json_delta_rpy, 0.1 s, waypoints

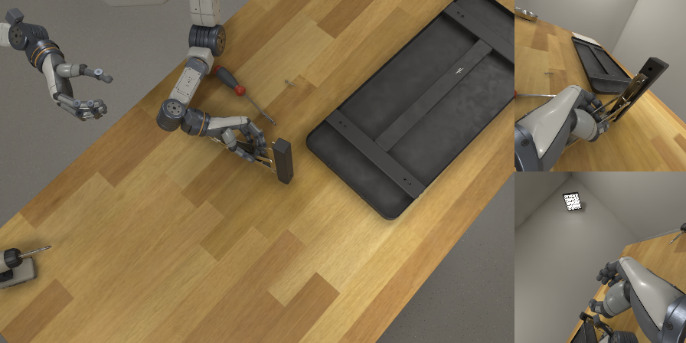R 467 -1 330, 22 98 0, 98 -22 0, 40, tips 15 19 124, 21 74 125, 4 75 126, -12 75 122, -28 77 109. L 509 291 61, 68 53 -51, 62 -79 0, 10, tips 16 -33 124, 21 -67 125, 4 -50 124, -12 -63 121, -27 -58 109. Camera 956 315 1205, -33 -2 -94, 4 100 -3

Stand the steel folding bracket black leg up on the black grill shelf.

{"right": {"position": {"x": -0.5, "y": -0.4, "z": 0.2}, "rotation": {"roll": -0.2, "pitch": -0.4, "yaw": -0.1}, "grip": 0.41, "thumb": {"thumb_x": 0.1, "thumb_y": -0.3, "thumb_z": 0.0}, "index": {"index_x": 0.5, "index_y": 0.1, "index_z": 0.1}, "middle": {"middle_x": 0.2, "middle_y": -1.2, "middle_z": -0.9}, "ring": {"ring_x": 0.0, "ring_y": 0.3, "ring_z": 0.0}, "little": {"little_x": 0.1, "little_y": 0.7, "little_z": 0.0}}, "left": {"position": {"x": -0.2, "y": -1.0, "z": 4.1}, "rotation": {"roll": 0.4, "pitch": -0.4, "yaw": -0.7}, "grip": 0.00, "thumb": {"thumb_x": 3.0, "thumb_y": -36.5, "thumb_z": -18.5}, "index": {"index_x": 0.0, "index_y": 20.1, "index_z": -7.6}, "middle": {"middle_x": 0.0, "middle_y": 6.5, "middle_z": -3.5}, "ring": {"ring_x": -0.2, "ring_y": 5.2, "ring_z": -1.6}, "little": {"little_x": 0.0, "little_y": 0.5, "little_z": -0.4}}}
